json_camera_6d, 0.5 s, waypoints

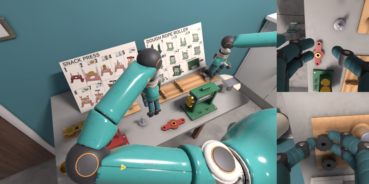R 497 -118 996, 4 65 76, -91 34 -24, 18, tips 0 -19 146, 12 16 147, -12 18 147. L 43 65 610, 5 66 75, -41 -67 62, 28, tips 0 23 145, 12 -22 147, -12 -22 147. Base. Camera 726, -5 -65 -75
{"right": {"position": [0.497, -0.118, 0.996], "rotation": [0.411, 0.682, -0.604, -0.911, 0.336, -0.240], "gripper": 0.018, "thumb": [0.000, -0.019, 0.146], "index": [0.012, 0.016, 0.147], "middle": [-0.012, 0.018, 0.147]}, "left": {"position": [0.043, 0.065, 0.610], "rotation": [-0.909, 0.340, -0.241, -0.414, -0.666, 0.621], "gripper": 0.028, "thumb": [0.000, 0.023, 0.145], "index": [0.012, -0.022, 0.147], "middle": [-0.012, -0.022, 0.147]}, "base": [0.000, 0.000, 0.000]}

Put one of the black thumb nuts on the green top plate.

{"right": {"position": [0.495, -0.150, 0.959], "rotation": [0.419, 0.679, -0.603, -0.907, 0.342, -0.245], "gripper": 0.001, "thumb": [0.000, 0.000, 0.138], "index": [0.012, 0.004, 0.142], "middle": [-0.012, 0.003, 0.142]}, "left": {"position": [0.043, 0.065, 0.610], "rotation": [-0.909, 0.340, -0.241, -0.414, -0.666, 0.621], "gripper": 0.028, "thumb": [0.000, 0.024, 0.145], "index": [0.012, -0.022, 0.147], "middle": [-0.012, -0.022, 0.147]}, "base": [0.000, 0.000, 0.000]}
